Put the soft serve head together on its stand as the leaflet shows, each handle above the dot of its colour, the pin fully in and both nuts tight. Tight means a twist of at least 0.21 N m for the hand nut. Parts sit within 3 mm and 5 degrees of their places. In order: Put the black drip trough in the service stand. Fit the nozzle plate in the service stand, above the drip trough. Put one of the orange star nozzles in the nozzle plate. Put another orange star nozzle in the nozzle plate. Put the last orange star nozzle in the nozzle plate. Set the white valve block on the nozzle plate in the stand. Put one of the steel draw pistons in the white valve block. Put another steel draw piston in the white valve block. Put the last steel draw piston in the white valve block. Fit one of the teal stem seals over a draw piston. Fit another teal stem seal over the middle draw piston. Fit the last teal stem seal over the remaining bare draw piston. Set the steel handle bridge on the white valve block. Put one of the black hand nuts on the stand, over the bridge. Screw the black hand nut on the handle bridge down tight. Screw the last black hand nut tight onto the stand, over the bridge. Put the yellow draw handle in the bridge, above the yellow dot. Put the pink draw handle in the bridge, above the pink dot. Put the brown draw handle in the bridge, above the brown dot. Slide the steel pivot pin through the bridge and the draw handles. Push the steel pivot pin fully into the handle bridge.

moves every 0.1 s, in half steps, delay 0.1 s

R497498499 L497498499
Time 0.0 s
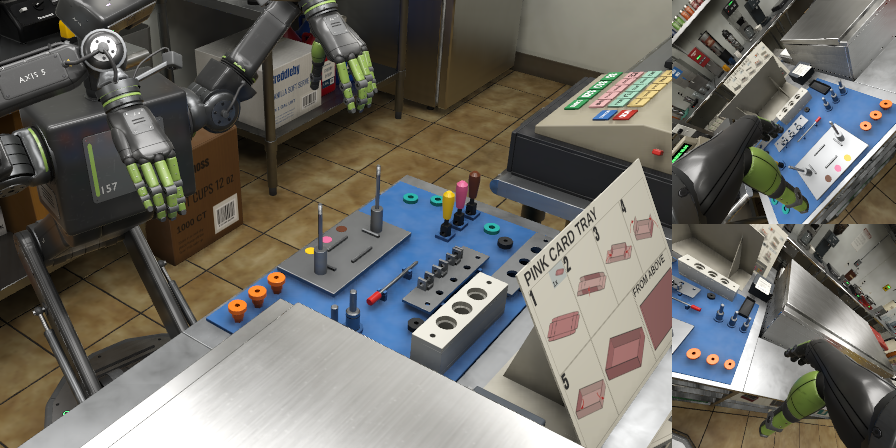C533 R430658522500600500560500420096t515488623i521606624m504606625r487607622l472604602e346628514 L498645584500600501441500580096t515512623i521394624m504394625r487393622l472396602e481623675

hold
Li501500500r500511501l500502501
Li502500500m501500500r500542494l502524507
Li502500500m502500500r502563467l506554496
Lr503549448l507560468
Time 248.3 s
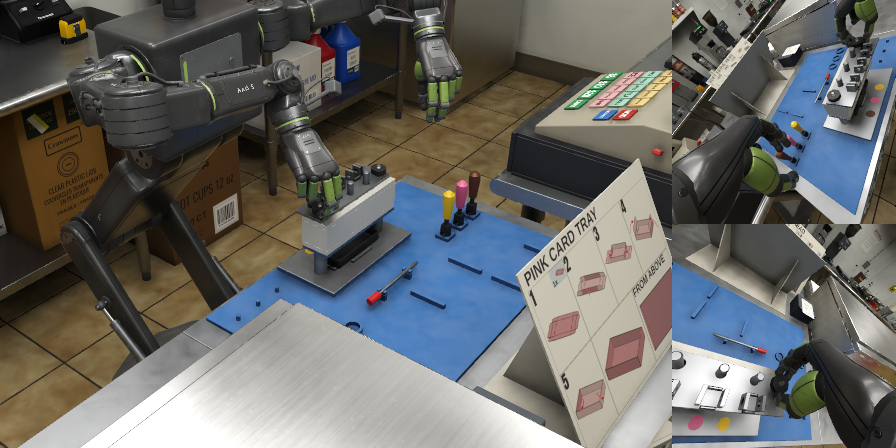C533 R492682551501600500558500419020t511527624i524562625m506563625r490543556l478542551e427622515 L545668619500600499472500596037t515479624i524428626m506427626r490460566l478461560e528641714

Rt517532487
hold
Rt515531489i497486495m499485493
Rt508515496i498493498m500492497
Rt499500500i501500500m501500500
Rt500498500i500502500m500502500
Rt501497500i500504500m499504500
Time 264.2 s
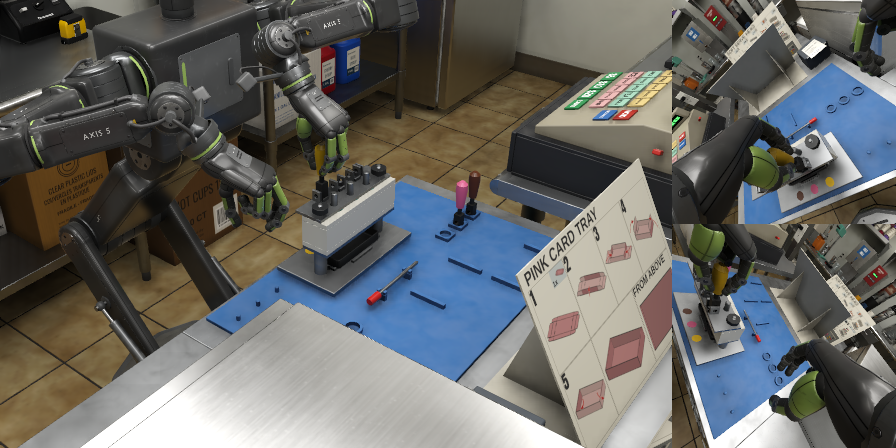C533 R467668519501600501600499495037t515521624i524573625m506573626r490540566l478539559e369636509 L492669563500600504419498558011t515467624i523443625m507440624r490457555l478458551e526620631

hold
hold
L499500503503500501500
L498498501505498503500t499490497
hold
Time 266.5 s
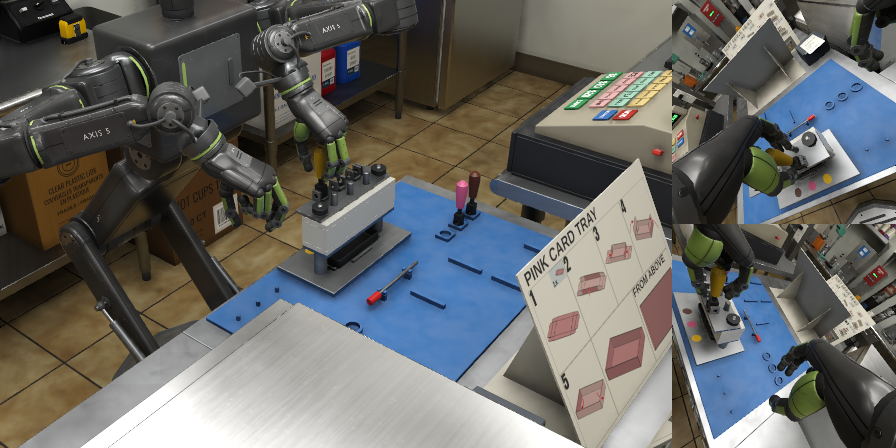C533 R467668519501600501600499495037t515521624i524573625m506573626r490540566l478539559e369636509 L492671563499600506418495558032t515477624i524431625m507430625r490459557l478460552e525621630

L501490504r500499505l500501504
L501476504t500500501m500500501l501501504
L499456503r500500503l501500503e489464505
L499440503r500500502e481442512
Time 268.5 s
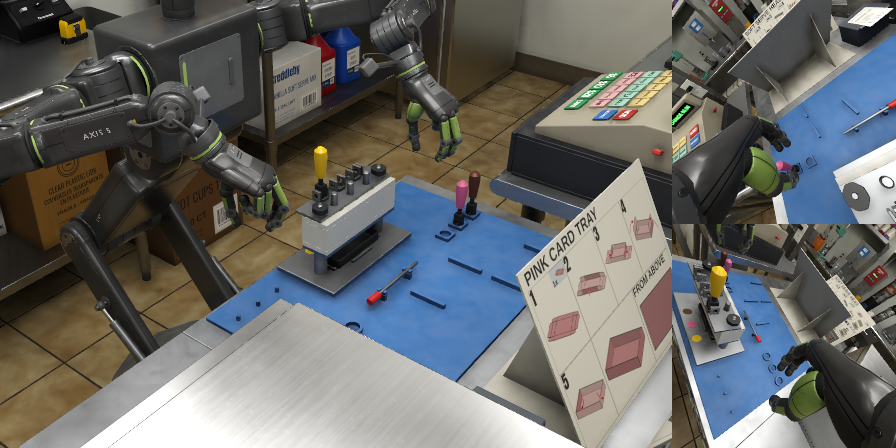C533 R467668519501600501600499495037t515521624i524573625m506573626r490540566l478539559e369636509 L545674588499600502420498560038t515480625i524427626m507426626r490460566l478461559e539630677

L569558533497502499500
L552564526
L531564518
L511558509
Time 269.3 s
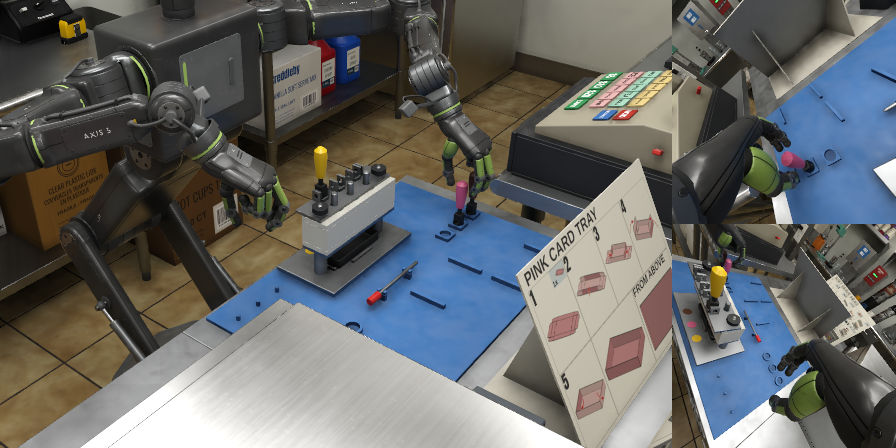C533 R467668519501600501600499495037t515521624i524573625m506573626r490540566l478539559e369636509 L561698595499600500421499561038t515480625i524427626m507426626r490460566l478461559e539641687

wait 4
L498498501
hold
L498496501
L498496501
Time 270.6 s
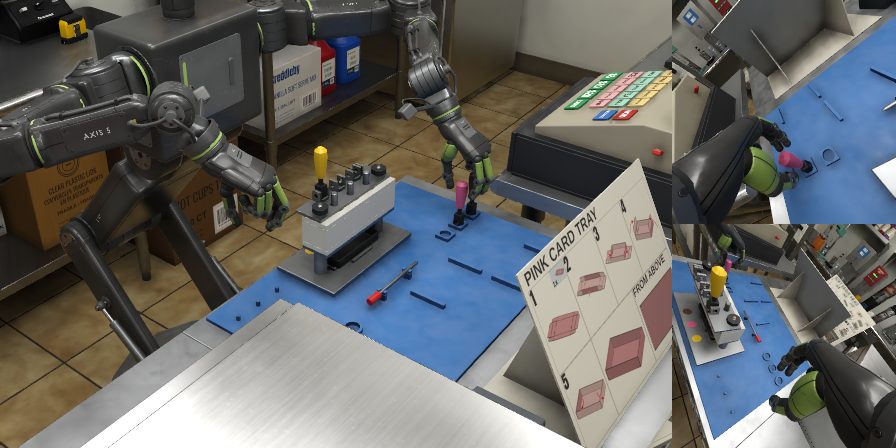C533 R467668519501600501600499495037t515521624i524573625m506573626r490540566l478539559e369636509 L561699595500600500421500561038t515480625i524427626m507426626r490460566l478461559e539642687

Lt500494500i500506500m500506500
L498498501t500495500i500506500m500506500
Lt500495500i500506500m500506500
Lt500495500i500506500m500506500
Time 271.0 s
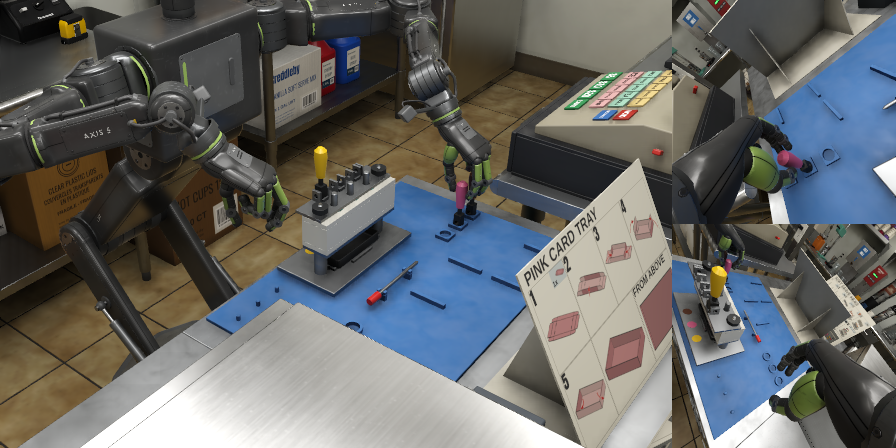C533 R467668520501600501600499495037t515521624i524573625m506573626r490540566l478539559e369636509 L562699595500600500421500562023t515473625i524435626m507434626r490460566l478461559e539642687

Lt500500499i500502500m500506500
Lt500497499i500503499m500502499
Lt501490497i499505498m499503498r500500499l500500499
Lt501486497i499505498m499503498r500500497l501500497
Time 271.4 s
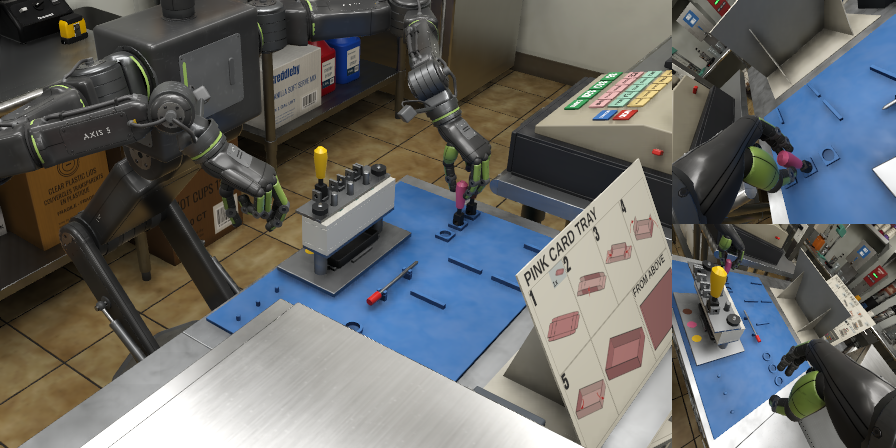C533 R467668519501600501600499495037t515521624i524573625m506573626r490540566l478539559e369636509 L561699595500600500421500562018t515472624i524439626m507439626r490460566l478461559e539642687

hold
Lt501489497i499506498m500504498r500500497l501499497
L499494503m500505498r500500497l501499497
L499482503i499507498r500500497
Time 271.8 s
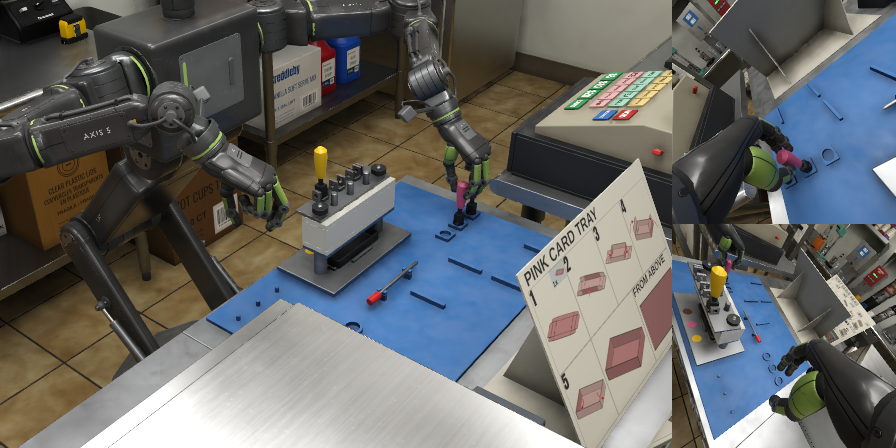C533 R467668519501600501600499495037t515521624i524573625m506573626r490540566l478539559e369636509 L561700595500600500421500562016t515469624i524438626m506439625r490460563l479461556e539642687

L498464501t501489497r500500497l500500498
L494440500498500501500r500500497l500500498
L487420500496500501500l500500498
L474408496494500502500t501488497r500499498l500499498
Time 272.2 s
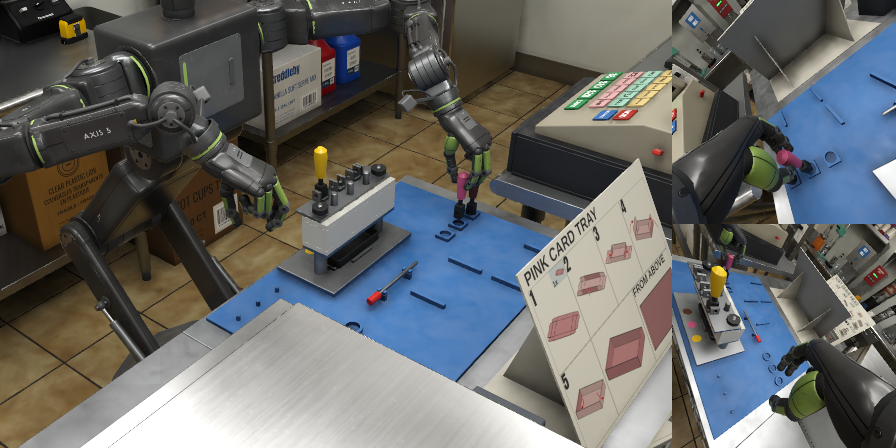C533 R467668519501600501600499495037t515521624i524573625m506573626r490540566l478539559e369636509 L561692595500600499421500562016t515470624i524439625m506439625r491460559l479460553e539640687

L457406490495500504500e497460497
L440412483495502504500t501487497i498508498m500506498l500499499e498458486
L428422478495502504500t501486496m500506497r499499499l500499499e498462482
L420434477493500504500
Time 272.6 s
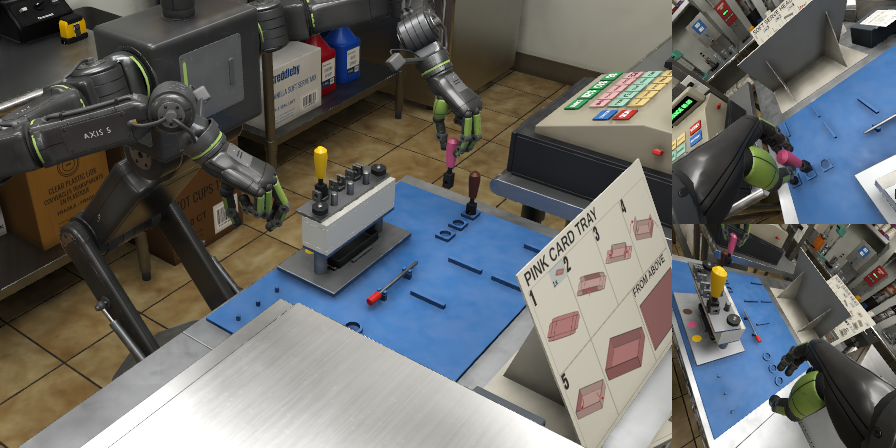C533 R467668520501600501600499495037t515521624i524573625m506573626r490540566l478539559e369636509 L552673592498600495421502562016t515469624i524439626m506439625r491459557l479459551e538632687

L413442477493500504500r499499499
L408450474493500504500i499508497m500506498r500498499
L406458473493500504500
L404466473493500504500
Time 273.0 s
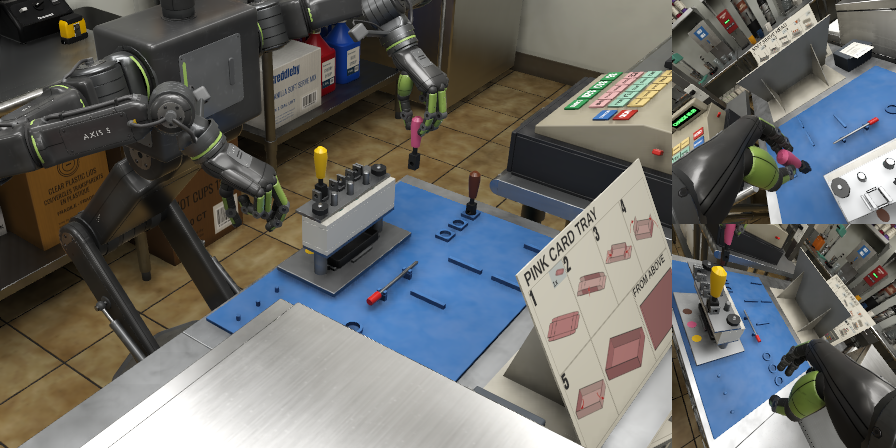C533 R467668519501600501600499495037t515521624i524573625m506573626r490540566l478539559e369636509 L534660586495599489421503562016t515469624i524439626m506439625r490458556l478458551e538625680

L404470473492500502500e492464446
L408478474495500504500e489462445
L418486477495502504500
L436500484
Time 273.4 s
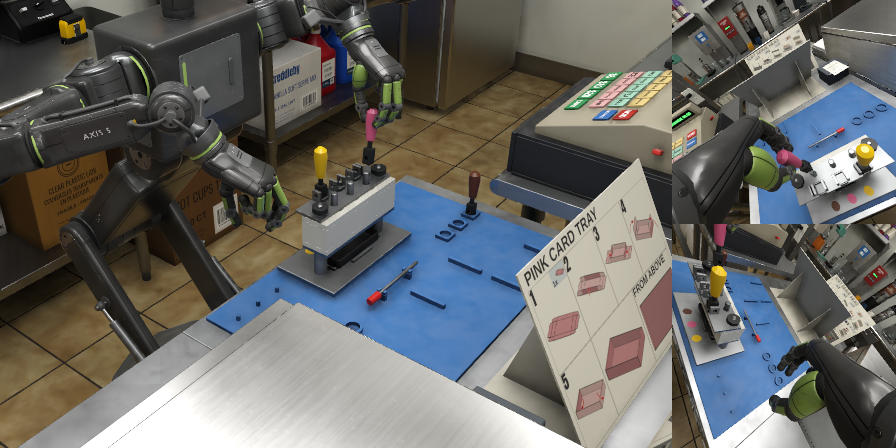C533 R467668519501600501600499495037t515521624i524573625m506573626r490540566l478539559e369636509 L513654580493599485421504561016t514469624i524439625m506439625r490457556l478458550e536617668

L455516491498500501500
L475522495499500503500
L492522500
L499512503
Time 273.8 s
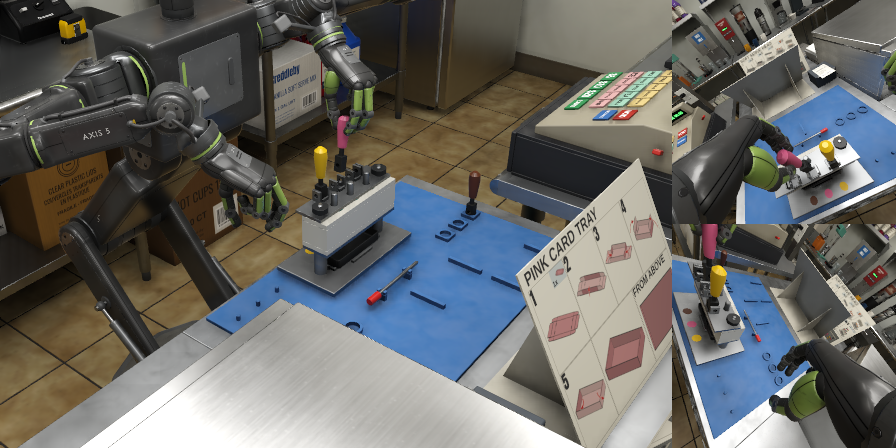C533 R467668519501600501600499495037t515521624i524573625m506573626r490540566l478539559e369636509 L502657577492598483421504562016t514469624i524439625m506439625r490457556l478458550e535616660

hold
hold
hold
L499500503
L501504502501500504500
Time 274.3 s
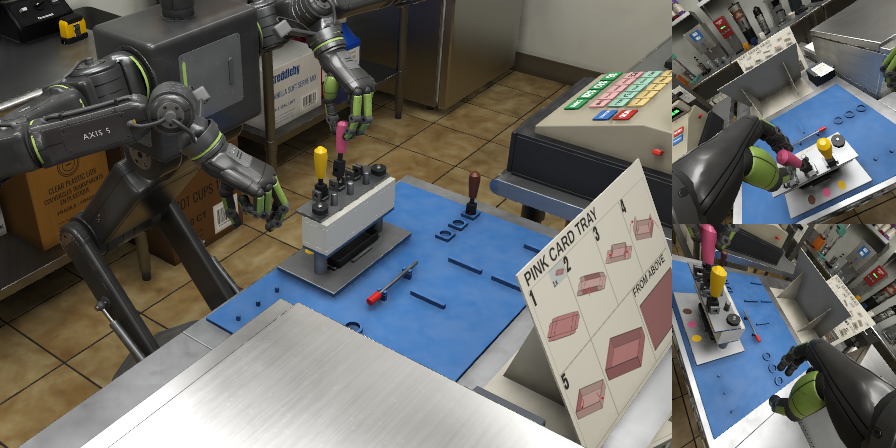C533 R467668519501600501600499495037t515521624i524573625m506573626r490540566l478539559e369636509 L502658577491598483422504562016t514469624i524439625m506439625r490457556l478458550e535617660

L501506502
L501504502
L501502504
L502500506
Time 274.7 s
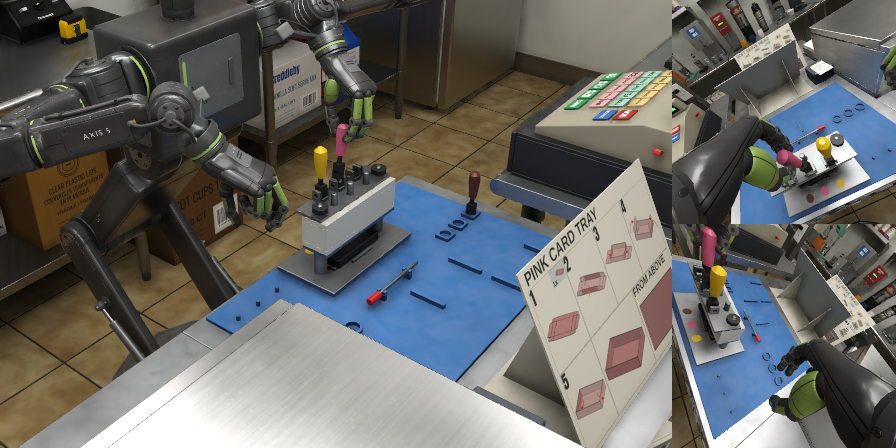C533 R467668519501600501600499495037t515521624i524573625m506573626r490540566l478539559e369636509 L502660576490598484422502562016t514469624i524439625m506439625r490457556l478458550e536618660

L504498507
L504498507
L502500506
L496502501504500499500
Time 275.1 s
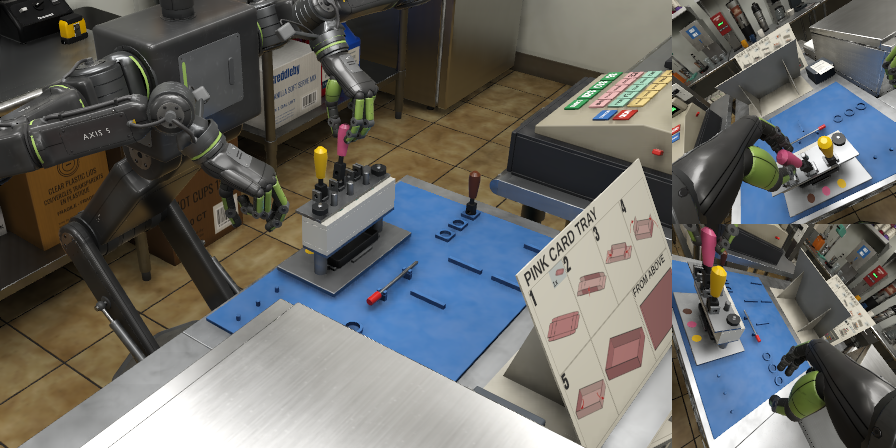C533 R467668519501600501600499495037t515521624i524573625m506573626r490540566l478539559e369636509 L503660577490598484422502562016t514469624i524439625m506439625r490457556l478458550e536618661

L495504497507500496500
L494504494506500494500
L492504494506500494500
L492504494508500493500
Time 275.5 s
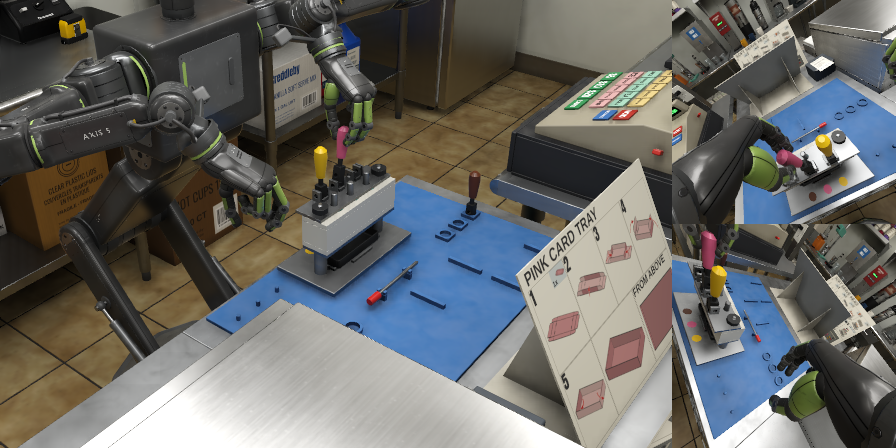C533 R467668519501600501600499495037t515521624i524573625m506573626r490540566l478539559e369636509 L502661576492599487422502562016t514469624i524439625m506439625r490457556l478458550e535617657

L492504494508500493500
L492504496508500493500
L492504496508500493500
L494506495506500494500
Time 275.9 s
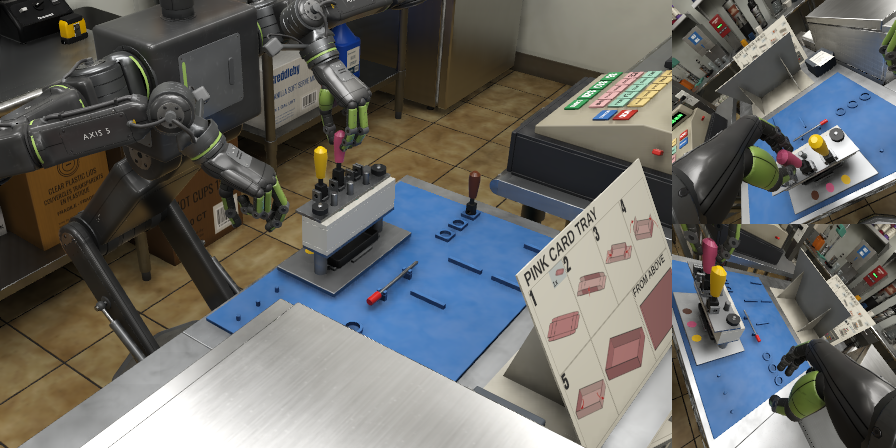C533 R467668519501600501600499495037t515521624i524573625m506573626r490540566l478539559e369636509 L501663575497600494422502562016t514469624i524439625m506439625r490457556l478458550e533615652

L496508499505500496500
L496508501503500497500
L499506503
hold
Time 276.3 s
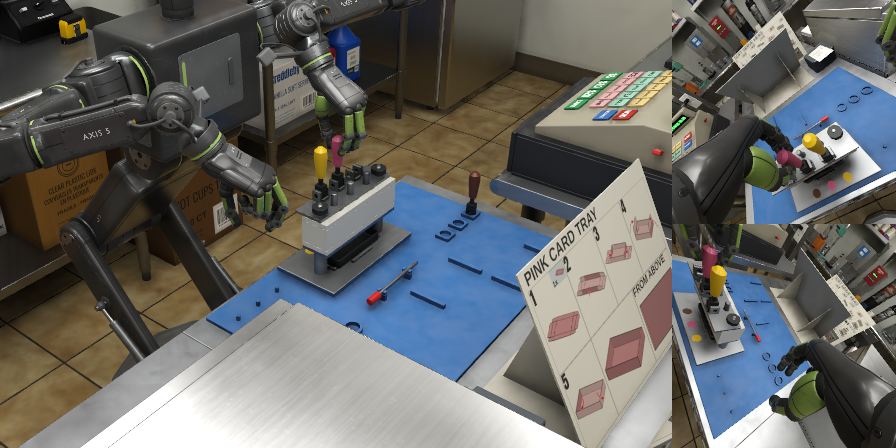C533 R467668519501600501600499495037t515521624i524573625m506573626r490540566l478539559e369636509 L500665574501600498422502562016t514469624i524439625m506439625r490457556l478458550e531615648

hold
Lt502490497i499506498m500504498
Lt500497499i500502499m500501499
Lt500501500i500499500m500499500
Lt500503500i500497500m500497500
L499498503t500505500i500494500m500494500
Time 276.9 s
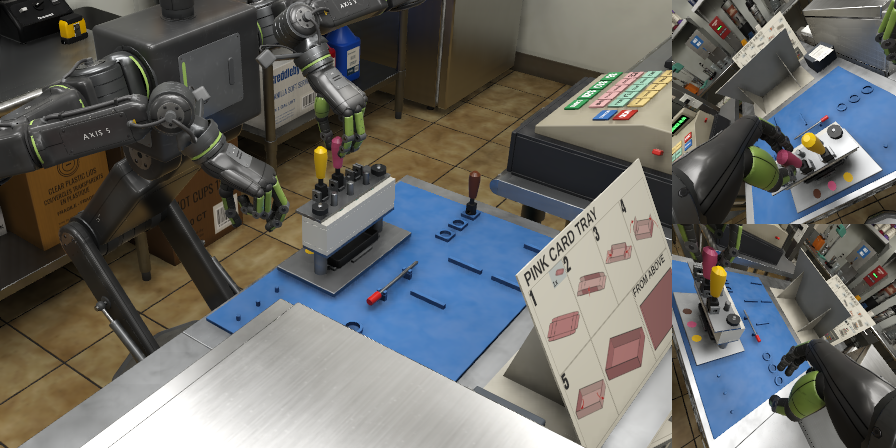C533 R467668519501600501600499495037t515521624i524573625m506573626r490540566l478539559e369636509 L500665574501600498422502562018t515471624i525438625m506438625r490457556l478458550e531615647

Lt500510500i500489500m500489500r500501502l500501501
Lt500506500i499492500m500492500r500502506l500502505
Lr500502504l500501504
Lr500503504l501501506
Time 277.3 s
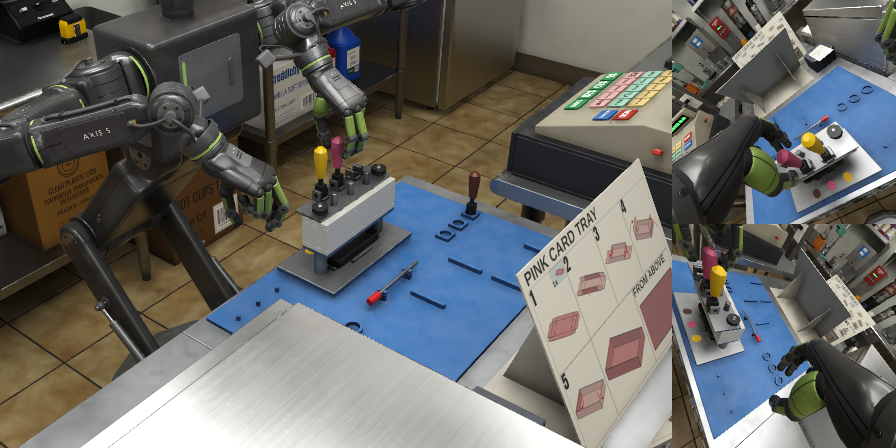C533 R467668519501600501600499495037t515521624i524573625m506573626r490540566l478539559e369636509 L500665574501600498422502562036t514479624i524428625m506428625r490458558l478460552e531615647

Lr500501505
L499494503l501501504
L499480503r500499503l500500502e495486504
L501466504t501501500i500499500m500499500e492478509
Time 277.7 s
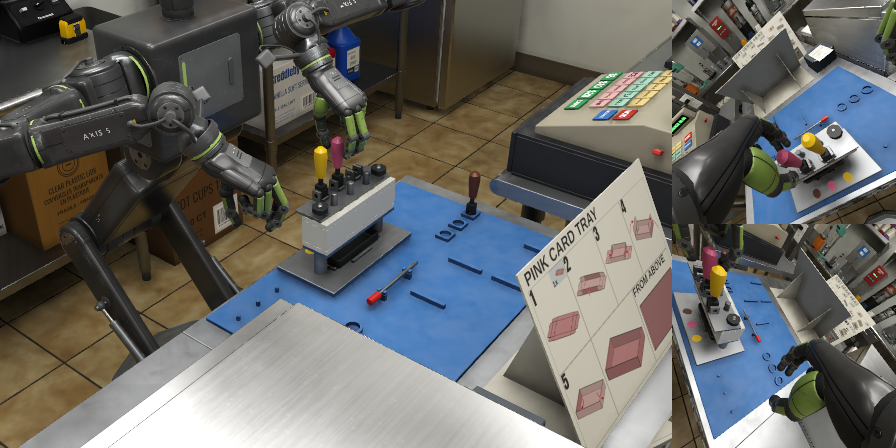C533 R467668519501600501600499495037t515521624i524573625m506573626r490540566l478539559e369636509 L500665573501600498422502562037t514479624i523427625m506427625r490460564l479461559e531615647

L501454504
L506450506
L526466515
L547486523
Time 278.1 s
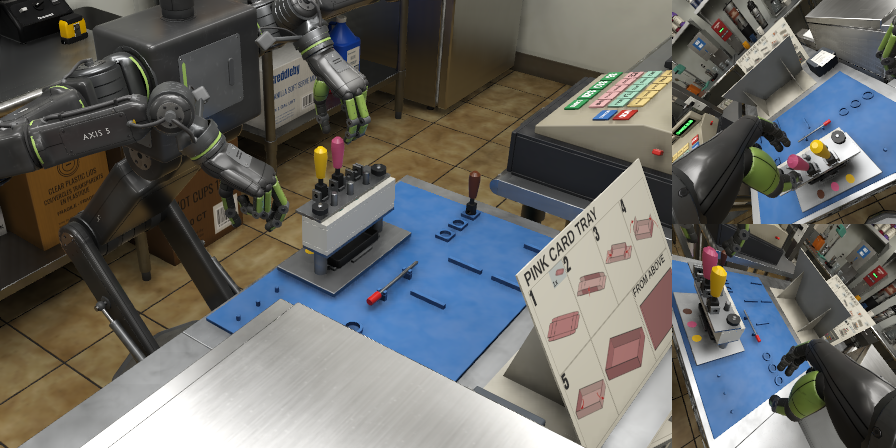C533 R467668519501600501600499495037t515521624i524573625m506573626r490540566l478539559e369637509 L500656574501600498422502562038t515480624i523426625m507427625r490460566l479461560e530610650

L567508534
L582524542
L589534544
L589536544500502500500e518540578
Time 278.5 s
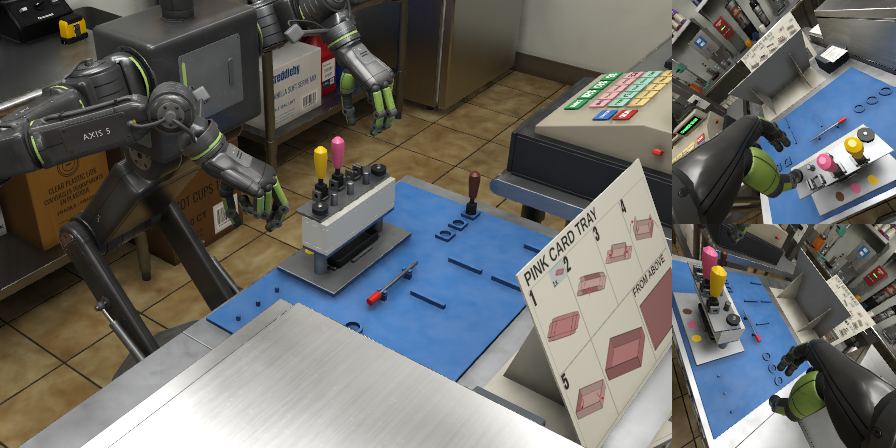C533 R467668519501600501600499495037t515521624i524573625m506573626r490540566l478539559e369636509 L514657580501600498422502562039t515480624i523426625m507427625r490460566l479461560e535615662

L589538544
L589538544502500499500
L591538545
L591536543500500500500
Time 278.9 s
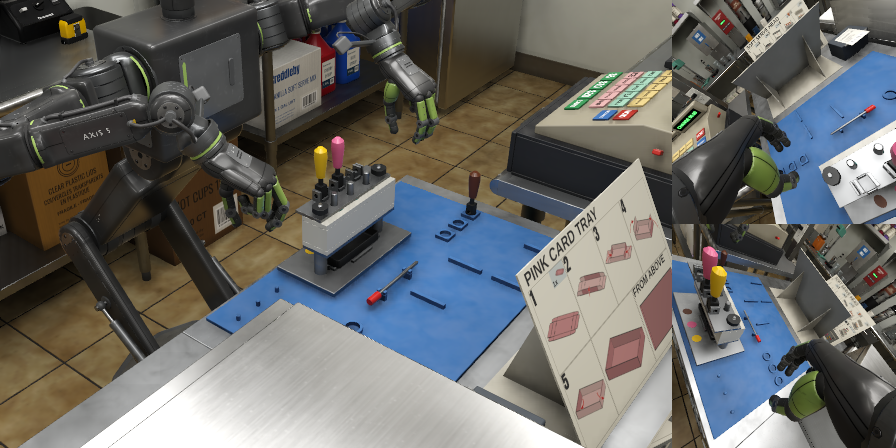C533 R467668519501600501600499495037t515521624i524573625m506573626r490540566l478539559e369637509 L534666589500600499422501563039t515480624i523426625m507427625r490460566l479461560e538625678

L589538544
L589542544500500500500e494528548
L586548540e493524544
L578554536500502500500
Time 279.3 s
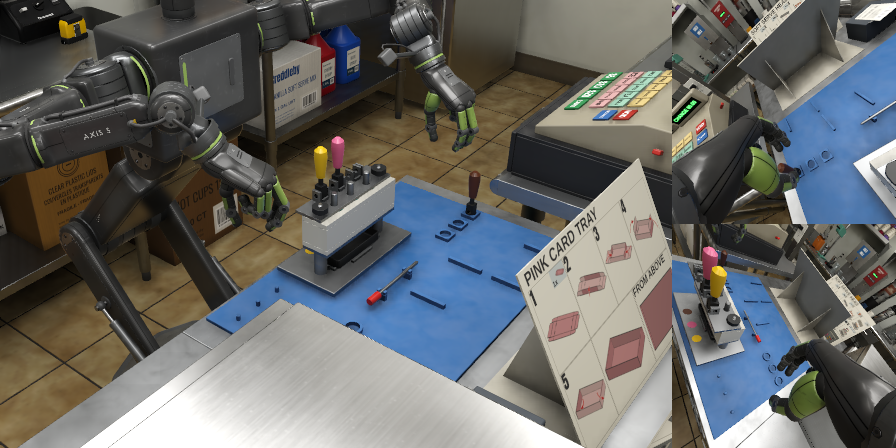C533 R467668520501600501600499495037t515521624i524573625m506573626r490540566l478539559e369636509 L554675598500600500423500563039t515480624i523426625m507427625r490460566l479461560e537633691

L562564531
L543566522
L521562512
L506554505
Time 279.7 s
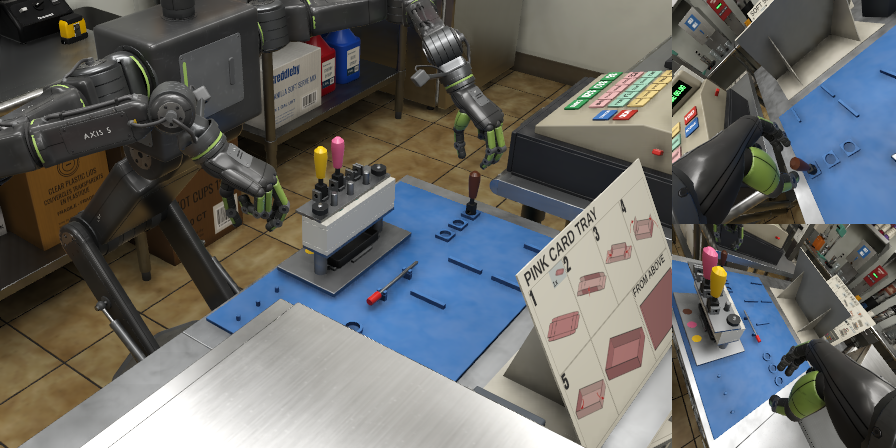C533 R467668520501600501600499495037t515521624i524573625m506573626r490540566l478539559e369636509 L568688605499600500423499564039t515480624i523426625m507427625r490460566l479461560e536639696

L498540501
L498524501
L498510501
L498502501
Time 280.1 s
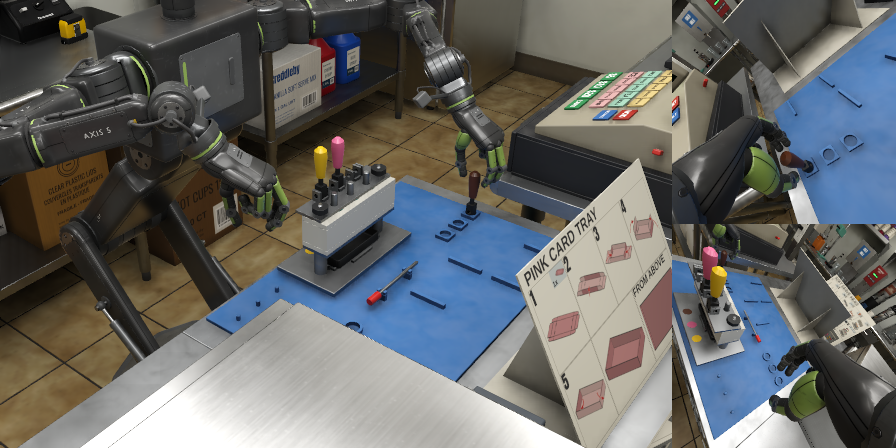C533 R467668520501600501600499495037t515521624i524573625m506573626r490540566l478539559e369636509 L569698605499600500423500564039t515480624i523426625m507427625r490460566l479461560e536643696

hold
hold
L498502501500496500500
L498504501499494498500t500495500i500505500m500505500
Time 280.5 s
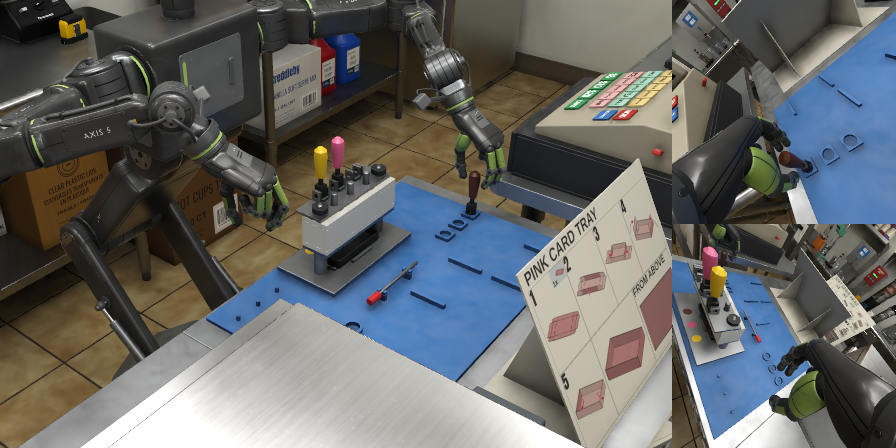C533 R467668520501600501600499495037t515521624i524573625m506573626r490540566l478539559e369636509 L569698605500600500423500564039t515480624i523426625m507427625r490460566l479461560e536643696

hold
Lt500495500i500505500m500505500
Lt500496500i500505500m500505500
Lt500496500i500505500m500505500
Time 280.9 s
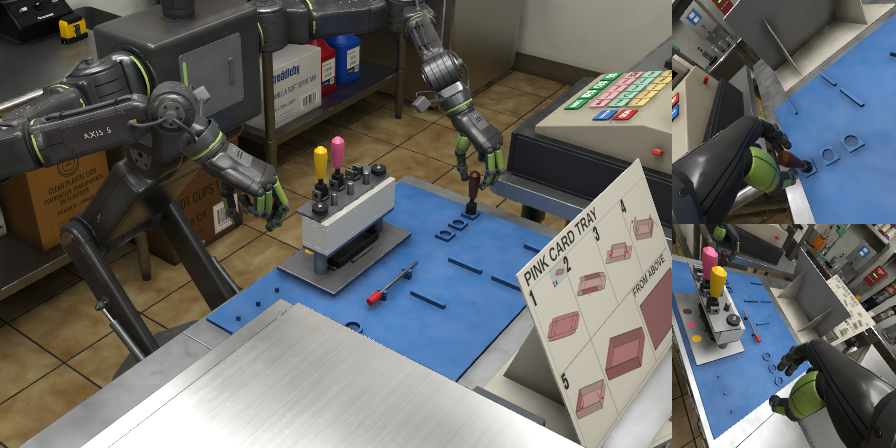C533 R467668520501600501600499495037t515521624i524573625m506573626r490540566l478539559e369636509 L569699605500600499421501562028t515475624i523432625m506432625r490460566l479461560e537643696

Lt500496500i500505500m500505500
Lt500496500i500505500m500505500
Lt500496500i500505500m500505500
Lt500499500i500501500m500501500
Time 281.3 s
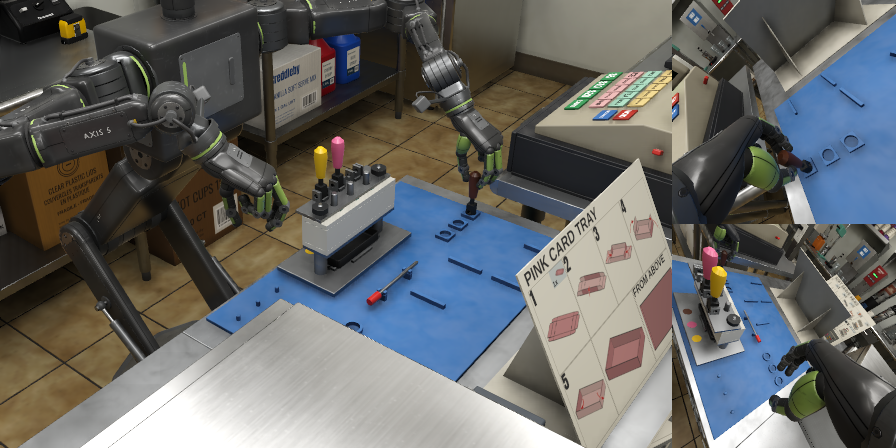C533 R467668520501600501600499495037t515521624i524573625m506573626r490540566l478539559e369636509 L569699605500600499421501562019t515472625i524438626m507438626r490460566l479461560e537643696

Lt500493498i500502499m500502499l500500499
Lt501487496i499505498m499504497r500500497l500500497
Lt501485496i499507498m499506497l501500497
Li499507498r500500497
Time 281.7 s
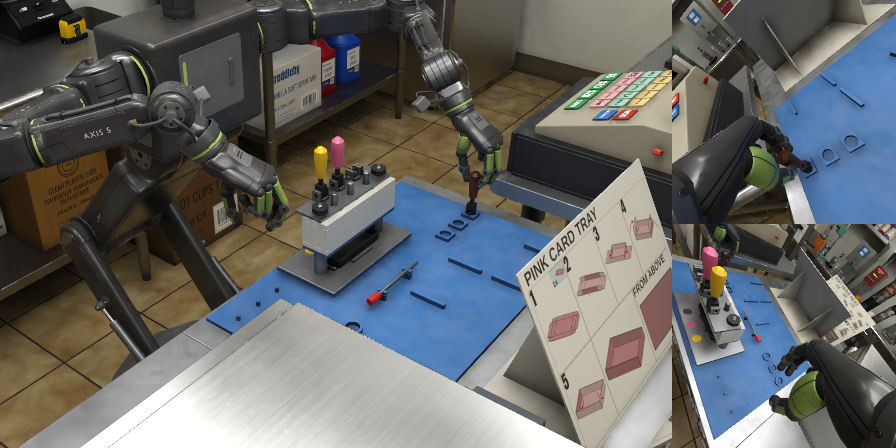C533 R467668520501600501600499495037t515521624i524573625m506573626r490540566l478539559e369636509 L569699605500600499421501562017t516470624i524438626m506438625r490460564l478461558e537643696

Li499508497m500507497r500500497l501499498
L499496503t501487496l501500498
L499484503r500500497l500500498
L498466501m500507498r500500497l500500498e499482503
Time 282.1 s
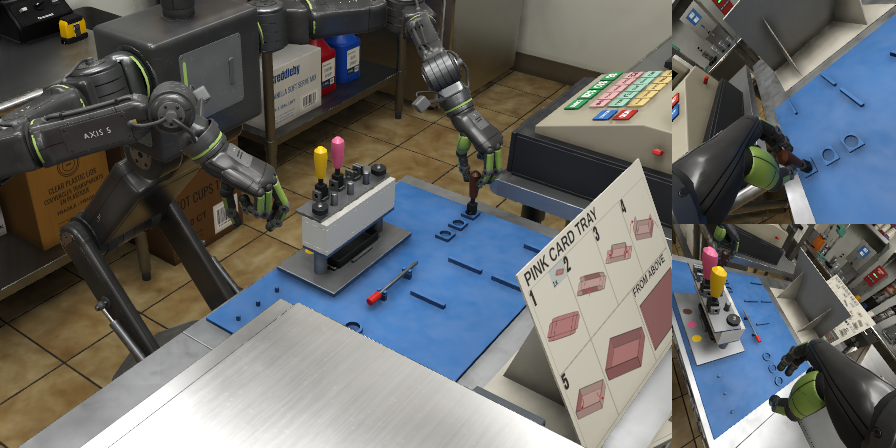C533 R467668520501600501600499495037t515521624i524573625m506573626r490540566l478539559e369636509 L569699605500600499421501562016t515470624i524439625m506439625r490460561l479460555e537643696

L491442499498500501500
L482424497497500503500t501486496i498507498r500499498l500499498
L466416492495500504500
L449414484494500502500
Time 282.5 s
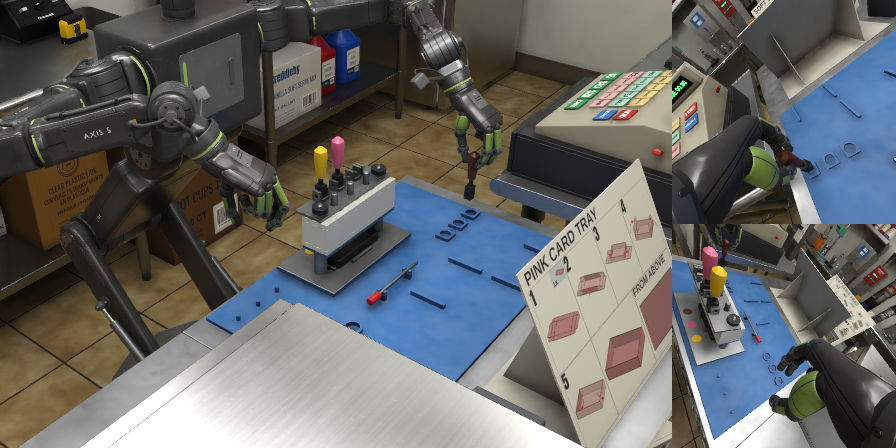C533 R467668520501600501600499495037t515521624i524573625m506573626r490540566l478539559e369636509 L566686604499600497421501562016t515470624i524438625m506439625r491459558l479460552e536639697

L433422481494500502500r499499499l500499499
L424430478495500504500e502470485
L417438476493500504500e501466483
L414446474493500504500i499508498r500499499
